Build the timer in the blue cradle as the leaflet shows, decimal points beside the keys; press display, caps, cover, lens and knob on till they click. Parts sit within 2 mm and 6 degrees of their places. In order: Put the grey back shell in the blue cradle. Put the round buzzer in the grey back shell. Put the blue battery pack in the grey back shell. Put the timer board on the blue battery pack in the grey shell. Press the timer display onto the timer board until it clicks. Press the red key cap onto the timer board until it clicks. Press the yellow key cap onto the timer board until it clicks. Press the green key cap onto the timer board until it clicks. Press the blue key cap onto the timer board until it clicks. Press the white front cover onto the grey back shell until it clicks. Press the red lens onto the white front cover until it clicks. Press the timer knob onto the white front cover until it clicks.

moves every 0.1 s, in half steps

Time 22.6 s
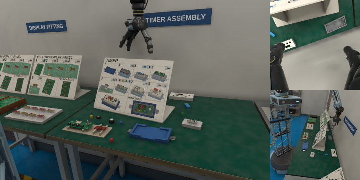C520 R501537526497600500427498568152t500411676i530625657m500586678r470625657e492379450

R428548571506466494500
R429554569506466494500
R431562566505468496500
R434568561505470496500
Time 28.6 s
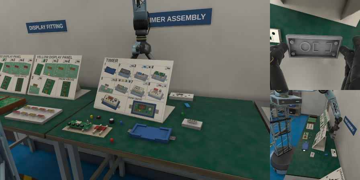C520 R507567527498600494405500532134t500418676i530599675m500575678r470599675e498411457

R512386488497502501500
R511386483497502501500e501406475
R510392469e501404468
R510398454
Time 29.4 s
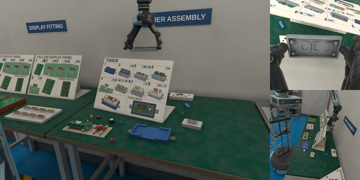C520 R510529503498600494406501534134t500418676i530599675m500575678r470599675e500370439

R499484387499502502500
R499498387
R499512387
R500524390
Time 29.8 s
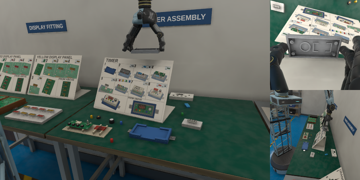C520 R510530479498600494406500534133t500418676i530599675m500575678r470599675e502359430

R497538395500502500500
R498550397
R499560403
R500568408
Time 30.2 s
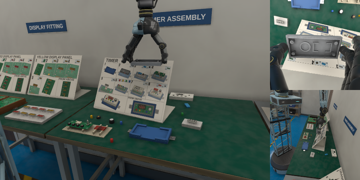C520 R510541457498600495406500535133t500418676i530599675m500575678r470599675e505360428

R499574415
R497580421498502499500
R496584427
R496588430
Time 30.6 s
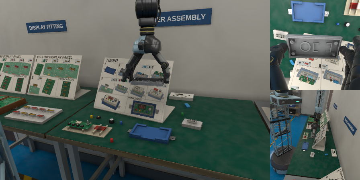C520 R509559440498600494407500536133t500418676i530599675m500575678r470599675e507372436

R498588431500500500500
R497590432
R496590434
R497592437e508600533
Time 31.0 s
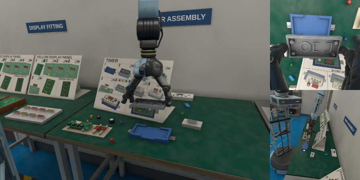C520 R509579426497600494407499536133t500418676i530599675m500575678r470599675e509392445

R498592442498502499500e506606528
R499590448e505604522
R498574468e502584515
R500552486e498560511
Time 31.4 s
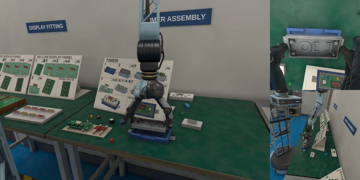C520 R509596417497600493407500537133t500418676i530599675m500575678r470599675e511413448

R499526497
R498508499
hold
hold
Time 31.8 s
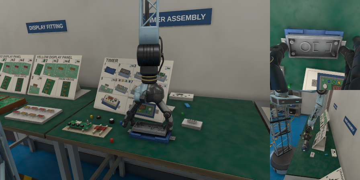C520 R508599417497600493407500537133t500418676i530599675m500575678r470599675e511417449

R500508500
R501514503501500503500
R499516502
R500514500t500505501m500493501
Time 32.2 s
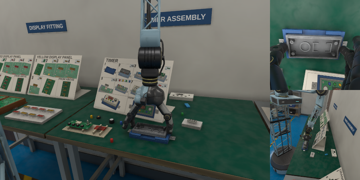C520 R509602417496600493407499537133t500418676i530599675m500574678r470599675e512419448

Rt500502501m500498501
R499504502t500500501m500501500
Rt500500501
Rt500500501m500501500
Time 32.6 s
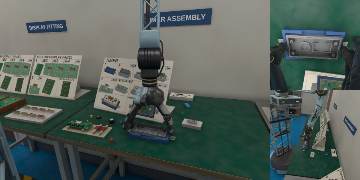C520 R508602417497600493407499537136t500417676i530599675m500575678r470599675e512420449

Rt500499500m500502500
Rt500497500m500504500
Rt500495500m500505500
R503504499t500495500m500505500
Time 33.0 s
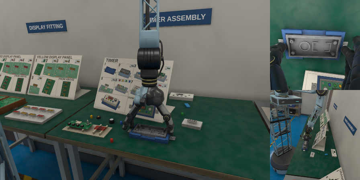C520 R508602417497600493407500537145t500412676i530599675m500580678r470599675e511420449

Rm500502500
Rm500499500
hold
hold
